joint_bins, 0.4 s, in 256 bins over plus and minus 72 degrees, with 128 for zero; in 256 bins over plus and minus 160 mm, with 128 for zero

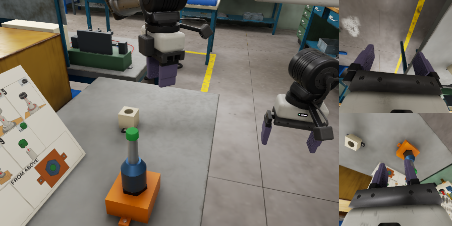R joints 38 56 -40 112 67 -102 86, 458 -342 1090, 0 0 -100, 71 71 0, 41. L joints 46 9 -70 90 46 -98 70, 447 -35 968, 0 0 -100, 0 -100 0, 94. Torso joints 511. Camera 960 -215 1319, -83 -17 -53, -23 97 4

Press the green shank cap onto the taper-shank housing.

126 129 128 130 128 129 129 111 128 128 128 128 128 128 128 255 128
